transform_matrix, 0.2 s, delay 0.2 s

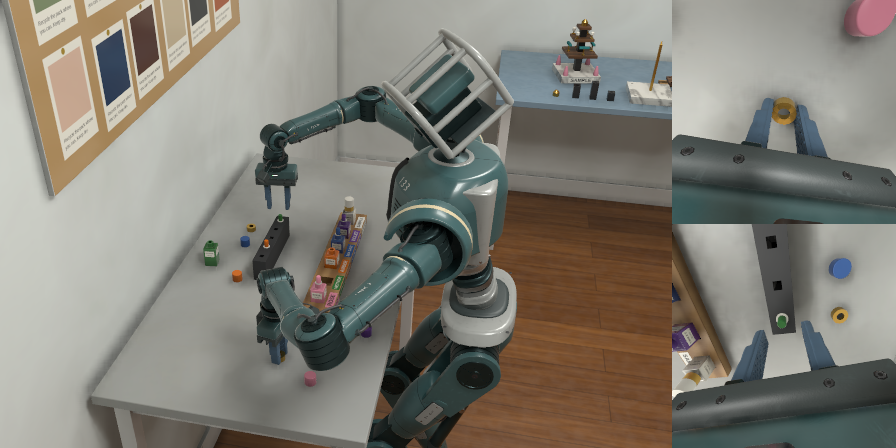R 511 -235 118, -1 0 -100, 99 11 -1, 41. L 371 250 15, -1 -1 -100, 17 98 -1, 26. Base. Camera -51 1496 1208, 19 -82 -54, -98 -22 0
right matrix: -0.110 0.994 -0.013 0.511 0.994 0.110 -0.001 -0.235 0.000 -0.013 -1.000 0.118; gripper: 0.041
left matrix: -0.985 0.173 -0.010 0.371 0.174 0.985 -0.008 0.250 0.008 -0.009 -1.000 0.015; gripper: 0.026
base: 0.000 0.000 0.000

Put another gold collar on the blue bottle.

right matrix: -0.168 0.986 -0.005 0.601 0.986 0.168 0.005 -0.259 0.006 -0.004 -1.000 0.064
left matrix: -0.985 0.173 -0.010 0.371 0.173 0.985 -0.008 0.251 0.008 -0.009 -1.000 0.015; gripper: 0.000
